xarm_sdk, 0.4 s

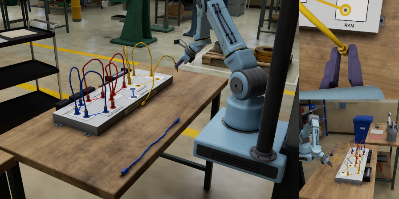R 522 -347 137, 62 19 -76, 29 -96 0, 14. Base. Camera -180 1164 685, 46 -79 -42, -86 -50 1
arm.set_servo_cartesian([522.0, -347.3, 137.5, -179.9, -40.4, 16.9])
arm.set_gripper_position(166)
base.move(0.0, 0.0, 0.0)

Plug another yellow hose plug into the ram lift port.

arm.set_servo_cartesian([593.1, -319.4, 123.1, -179.9, -53.0, 4.6])
arm.set_gripper_position(4)
base.move(-0.1, 0.1, 0.0)
